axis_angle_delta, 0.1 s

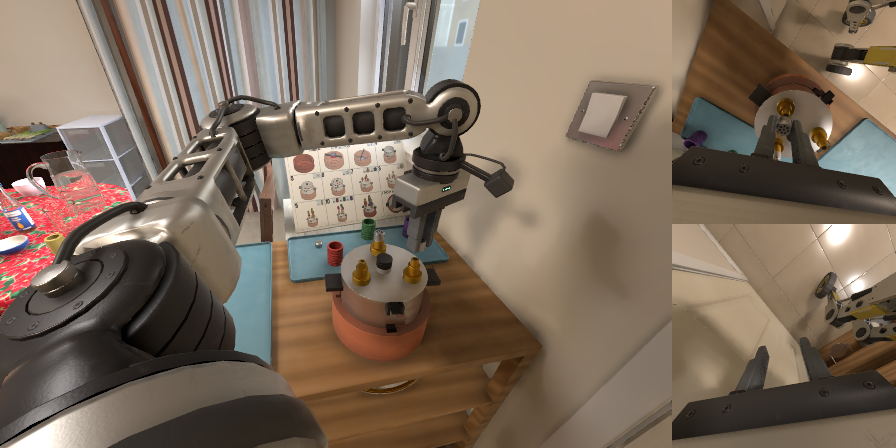R 210 -432 194, 0 0 -100, -66 75 0, 44. L 416 290 223, 0 1 -100, -100 4 0, 20. Base. Head 55 33. Camera 91 73 490, 48 69 -54, 82 -57 0

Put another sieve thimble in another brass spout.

right position: 0.0 0.1 0.0
left position: -0.4 -0.4 -1.2; rotation: -0.66 0.73 0.14 0.6; gripper: 0.0
base: 0.0 0.0 0.0
